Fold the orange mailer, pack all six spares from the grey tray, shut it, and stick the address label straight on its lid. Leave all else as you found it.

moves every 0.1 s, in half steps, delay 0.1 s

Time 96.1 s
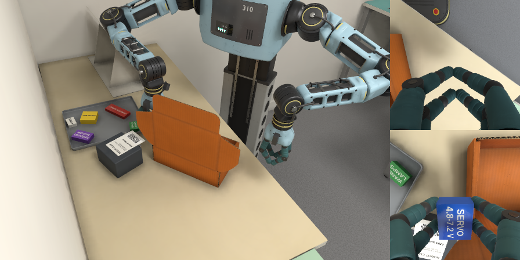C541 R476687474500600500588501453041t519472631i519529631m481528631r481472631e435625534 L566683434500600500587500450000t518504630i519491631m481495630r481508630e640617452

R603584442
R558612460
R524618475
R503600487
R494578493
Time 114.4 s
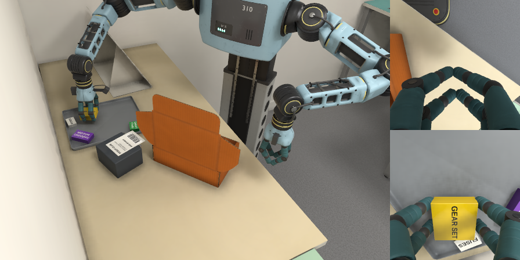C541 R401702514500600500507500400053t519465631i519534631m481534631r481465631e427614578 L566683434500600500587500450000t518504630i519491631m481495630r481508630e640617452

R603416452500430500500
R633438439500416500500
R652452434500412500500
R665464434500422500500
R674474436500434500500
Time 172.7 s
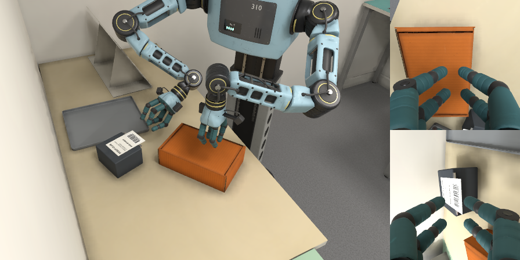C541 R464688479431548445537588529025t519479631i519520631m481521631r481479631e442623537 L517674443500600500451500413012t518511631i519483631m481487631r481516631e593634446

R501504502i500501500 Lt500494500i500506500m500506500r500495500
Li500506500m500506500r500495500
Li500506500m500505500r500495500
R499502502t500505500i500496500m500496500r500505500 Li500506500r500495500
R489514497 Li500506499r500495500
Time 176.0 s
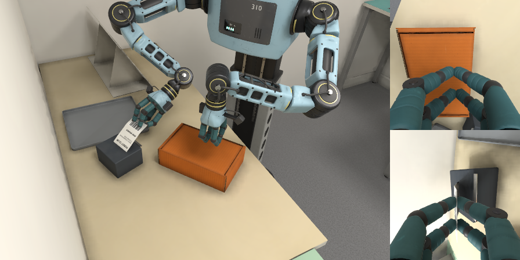C541 R456680473432547444537588530000t519496630i519507630m481507630r481496630e438616539 L518674443500600500451500413000t518505631i519492631m481495631r481508631e593634446

R646478481501476504500 Lt500498499
R658492480503474503500
R664498480503474503500
R662500480503474503500 Li500503498
R652500481501474504500e591534421
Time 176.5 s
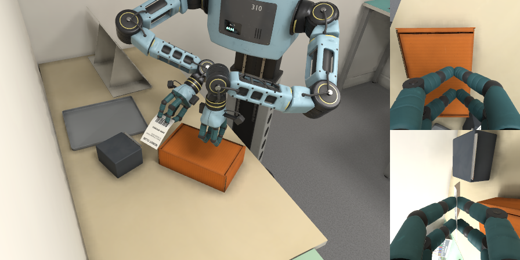C541 R485674468440547435529588537000t519496630i519507630m481507630r481496630e451622521 L518674443500600500451500413000t518505631i519492631m481496631r481509630e592634446

R636502483501476502500e586526434 Lm500503498
R608512486501480502500e572520450
R579522492502486499500
R547520496
hold
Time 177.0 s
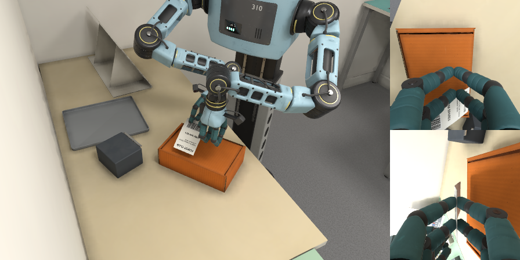C541 R508676465448546428523588541000t519496630i519507630m481507630r481496630e465627512 L518674443500600500451500413000t518505631i519492630m481495630r481508630e592634446

hold
Lr500497499
R501500502
hold
R501502502 L499500502
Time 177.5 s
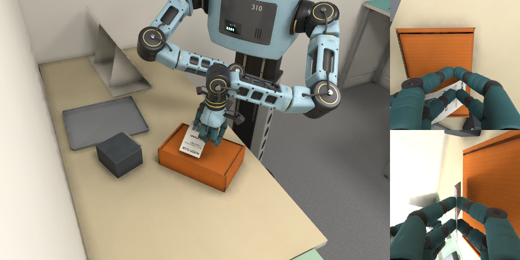C541 R510677464449547428523588541000t519496630i519507630m481507630r481496630e466627511 L518674443500600500451500413000t518505631i519492630m481495630r481508630e592634446

R499508504 L489506507
R499518504500502500500 L479516514
R500526506 L466526521500498500500
R503534510504502499500 L457532526
R505540513508500498500 L450536530
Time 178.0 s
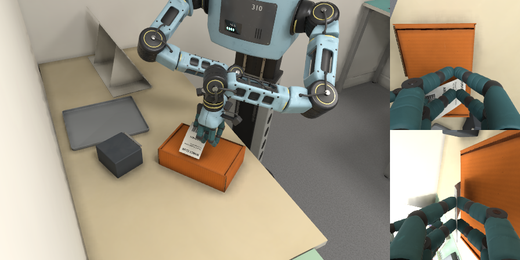C541 R509679465449547428523588541000t519496630i519507630m481507630r481496630e466628511 L515676444500600500451500413000t518505631i519492630m481495630r481508630e590635447

R508542516513498495500 L448540530
R508542516519496493500 L448544530
R508540514523496492500 L451546527
R505534511521496493500 L460548523
R502528508517498494500 L472548518
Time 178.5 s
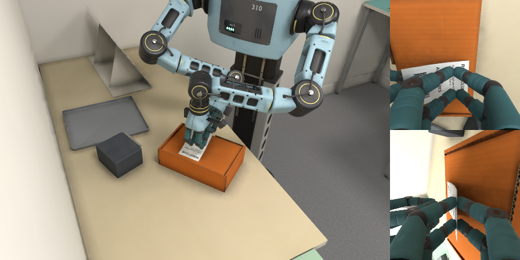C541 R511688467451556433525583550000t519496630i519507630m481507630r481496630e466632513 L505685450501600500452501412000t518505631i519492630m481495630r481508630e580637451

R501518504511498495500 L482546511
L492540508
L499534502
L501526502
hold
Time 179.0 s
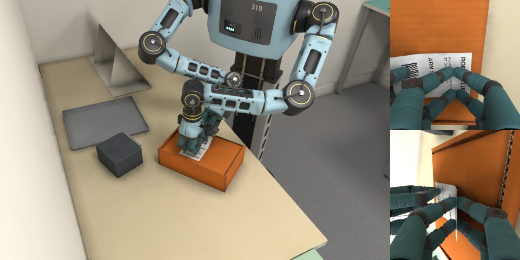C541 R511691468454561436527579556000t519496630i519507630m481507630r481496630e466632514 L502693451500600500452500412000t518504631i519491630m481495630r481508630e578639454

Lt500496498i500508497m500508497r500493497
Lt500490495i500517492m500516492r500484493
Lt500486492i500524487m500523487r500478488
Lr500478488
Lt500486493
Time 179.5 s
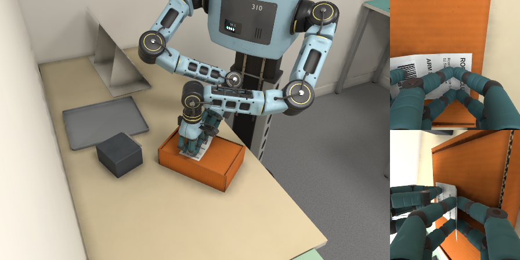C541 R511691468454561436527579556000t519496630i519507630m481507630r481496630e466632514 L502693451500600500452500412000t518503629i519493630m481497630r481507630e578639454

Rt500509496i500483491m500484491r500516491 Lr500478488
Rt500503499i500494498m500494498r500506498 Li500523488m500522487
R500496500t500499500i500501500m500501500r500499500 L501510502t500486493
R500494500t500497500i500503500m500503500r500497500
R499492498t500495500i500505500m500505500r500495500
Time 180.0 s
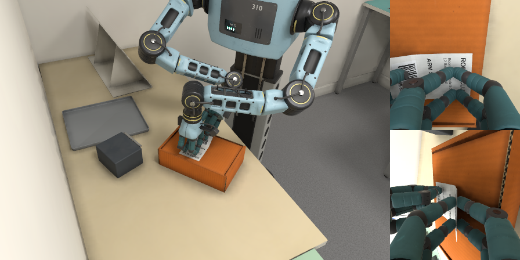C541 R511691468454561436527579556000t519494631i519509630m481509631r481494631e465632514 L502693451500600500452500412000t518503630i519493630m481497630r481507630e578639454

R498492499t500491500i500509500m500508500r500491500
R498492499i500510500
R500494500i500509500m500503500
R501496504
R505498511
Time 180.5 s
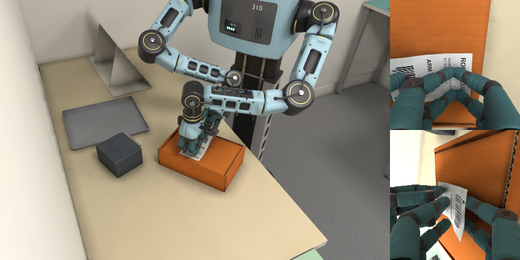C541 R511690467454561436527579556018t519486631i519520631m481516631r481485631e465631514 L501693451500600500452500412000t518503630i519493630m481497630r481507630e578639454

R509498518i500502500
R513498526
R514496531i500501500
R518496537i500501500 Lr500478488
R519494541i500501500
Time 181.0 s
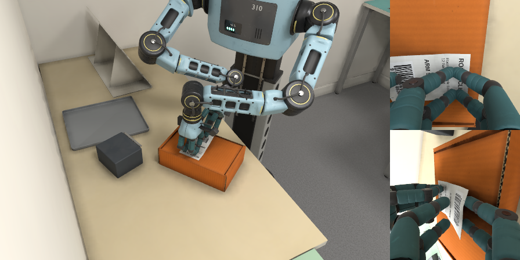C541 R512690470454561435527579555018t519485631i519520631m481515630r481485631e466632514 L501693451500600500452500412000t518503630i519493630m481497630r481507630e578639454

R523490548499502502500i500500499m500500501
R519482557495502503500i500500499 L504510499
R489476563491504504500i500498499e496496501 L505500503
R452472560486504504500i500496500e479446483 L509492510
R414472560485504506500e463412477 L521492534
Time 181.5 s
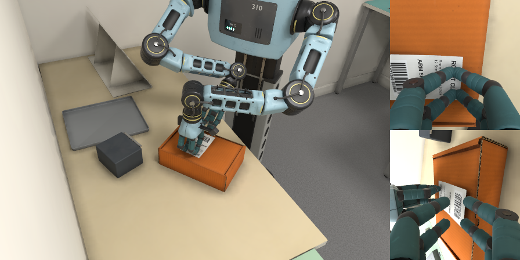C541 R513686480453557433526582552016t519485631i519518631m481516631r481485631e466632514 L502693452500600500452500412000t518503630i519493630m481497630r481507630e578640454

R395470558485504506500e456396481 L531494556i500523487
R390470555486504508500e454402491 L534504557
R398472551487504505500e453416504 L526514545
R412476544489504505500e461436510 L515516525
R428482533491504504500e470454512 L507510513
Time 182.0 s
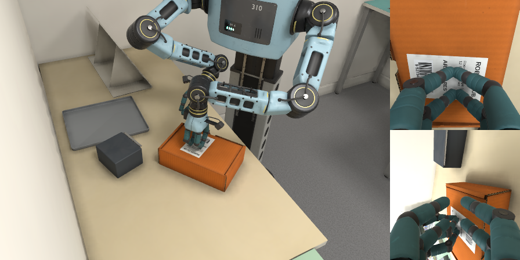C541 R495681490451550429524587544014t519485631i519515631m481516631r481485631e460617511 L506693460500600499452499412000t518503630i519493630m481497630r481507630e582642454

R452488523e478474512 L505500511
Re489488507 L508494516
L519492534
L530494550
L530504550t500485492
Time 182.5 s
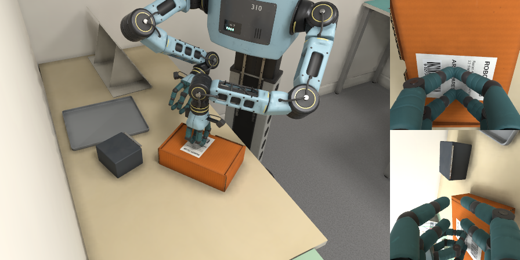C541 R488679493449547428523588541014t519485631i519515631m481516631r481485631e456612513 L508693464500600500452500412000t518503630i519493630m481497630r481507630e584644454

L523514540
L512514522
R500500500 L505510511
hold
hold
